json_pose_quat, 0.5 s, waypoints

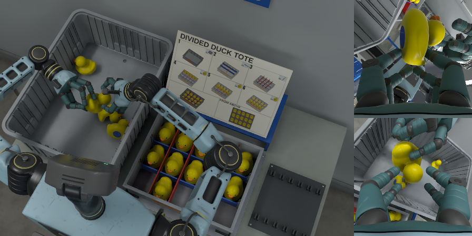R 429 176 336, -2 67 -74, 85 41 34, 46, tips 19 -31 131, 19 31 131, -19 31 131, -19 -31 131. L 381 237 331, -30 -92 -26, 61 -40 68, 36, tips 18 25 131, 19 -27 131, -19 -8 126, -19 7 125. Base. Camera -112 -323 1699, 37 18 -91, 40 -92 -1
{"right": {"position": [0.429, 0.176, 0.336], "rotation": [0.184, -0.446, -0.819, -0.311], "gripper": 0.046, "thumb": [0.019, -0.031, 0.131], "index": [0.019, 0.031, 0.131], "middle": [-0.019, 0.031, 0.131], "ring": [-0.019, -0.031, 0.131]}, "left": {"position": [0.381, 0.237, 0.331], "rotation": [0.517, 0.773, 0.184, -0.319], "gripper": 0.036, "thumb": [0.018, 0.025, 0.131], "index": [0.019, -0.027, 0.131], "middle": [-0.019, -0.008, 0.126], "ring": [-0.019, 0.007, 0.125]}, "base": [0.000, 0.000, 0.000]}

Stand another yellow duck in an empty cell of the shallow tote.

{"right": {"position": [0.428, 0.190, 0.323], "rotation": [0.181, -0.444, -0.822, -0.306], "gripper": 0.029, "thumb": [0.019, -0.022, 0.131], "index": [0.019, 0.022, 0.131], "middle": [-0.019, 0.022, 0.131], "ring": [-0.019, -0.022, 0.131]}, "left": {"gripper": 0.021, "thumb": [0.018, 0.011, 0.127], "index": [0.019, -0.004, 0.123], "middle": [-0.019, -0.007, 0.126], "ring": [-0.019, 0.006, 0.125]}}
